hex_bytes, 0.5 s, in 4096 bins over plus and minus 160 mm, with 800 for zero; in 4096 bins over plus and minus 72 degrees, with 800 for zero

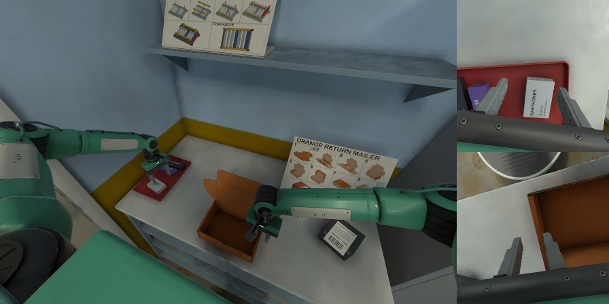R 122 651 266, 4 100 -8, -88 7 46, 32. L -335 673 562, 9 99 -11, -59 -4 -81, 74. Base. Camera 766, 0 66 75, 100 0 0

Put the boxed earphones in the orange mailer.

75F3BE65B63AACEA5697061E8E47F983C74C78953C800800800
